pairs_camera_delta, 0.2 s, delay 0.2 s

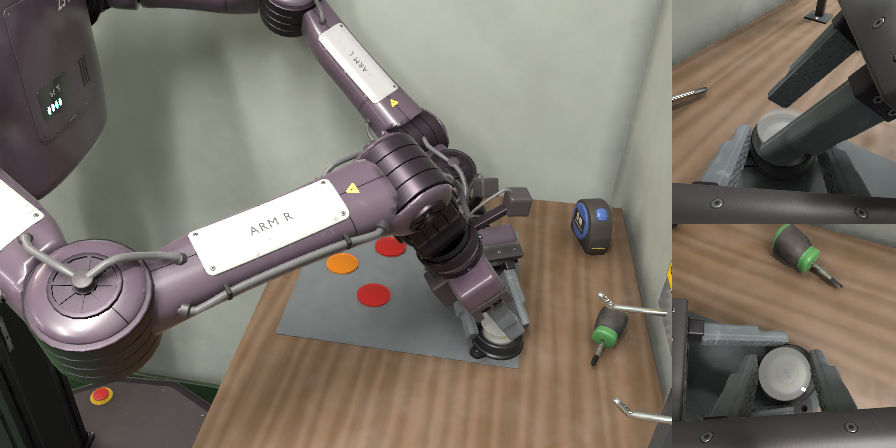R 200 107 821, 56 60 57, 22 56 -80, 44. L 196 121 842, 20 87 -45, -97 14 -17, 56. Camera 1413, -2 -82 -58

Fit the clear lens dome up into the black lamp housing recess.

R: position x=+0 y=+10 z=+7 grip=+10 | L: position x=+0 y=+0 z=+0 grip=-10
